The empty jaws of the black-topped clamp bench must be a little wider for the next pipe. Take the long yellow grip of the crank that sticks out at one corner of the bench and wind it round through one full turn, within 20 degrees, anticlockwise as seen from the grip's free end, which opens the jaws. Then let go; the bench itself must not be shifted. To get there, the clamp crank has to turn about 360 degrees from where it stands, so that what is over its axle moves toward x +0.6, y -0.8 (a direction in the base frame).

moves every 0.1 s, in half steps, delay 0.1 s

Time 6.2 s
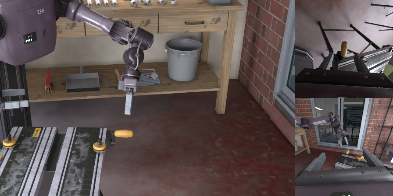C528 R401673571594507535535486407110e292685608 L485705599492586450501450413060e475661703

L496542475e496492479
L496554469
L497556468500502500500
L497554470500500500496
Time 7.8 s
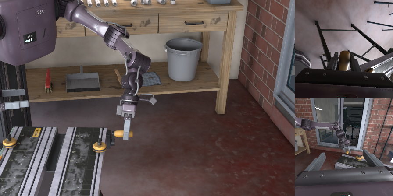C528 R401674571594507535535486407110e292685608 L484725587491587451500451413032e469663692

hold
L498500503500500500496
hold
hold
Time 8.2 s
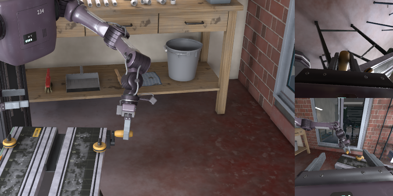C528 R401674571594507535535486407110e292685608 L484725587492586450500450413030e469663693

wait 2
L498502493
L498506483
L498516469
L498526459
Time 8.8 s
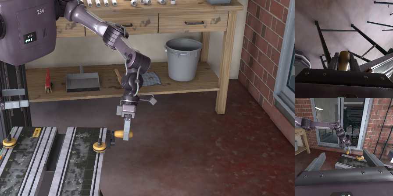C528 R401673572594507535535486407110e292685608 L484725586492587451500451413030e468662690

L500538460
R500498503 L499542464
L498538479
L497532488
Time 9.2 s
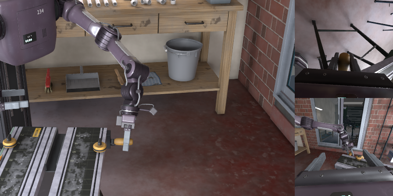C528 R401674571594507535535487407110e292685608 L484732577491587451500451413030e460659678

L490536493499500502500e452486454
R499498502 L496528495497500500500e443486452
L501524496e454500465
L504526495498500496500e480512490
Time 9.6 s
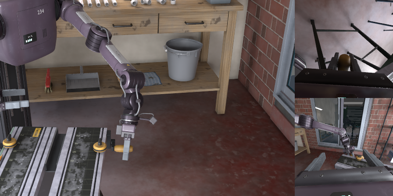C528 R401674571594507535535486407110e292685608 L484739575491587451501451413030e451656668

L500536503e500518507
L497546510e508520513
L497544520500500503500e523514522
R499498504 L497532528
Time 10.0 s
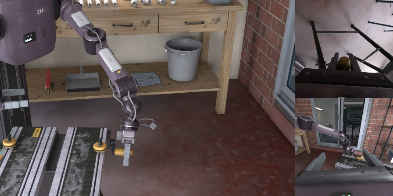C528 R401674571594507535535486407110e292685608 L485746575492587451500451413030e449659669

L498522539500500500500
L500508543
R498496506 L499494547
L503482550
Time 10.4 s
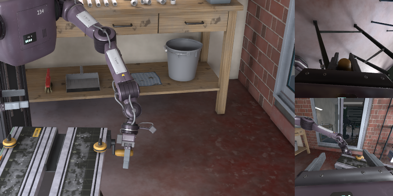C528 R401674571594507535535487407110e292685608 L484752581491587452500451413030e460659677

R499498504 L503470550
R498498503 L503460545
L503454540
L502450534
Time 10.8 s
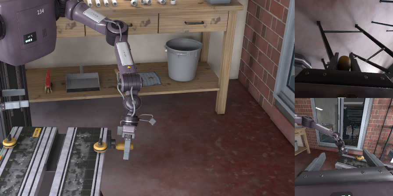C528 R401673571593507535535486407110e292685608 L484748590491587451500451413030e471656691

R500498503 L502446527e523466532
L503442522
L504442515
L504448508
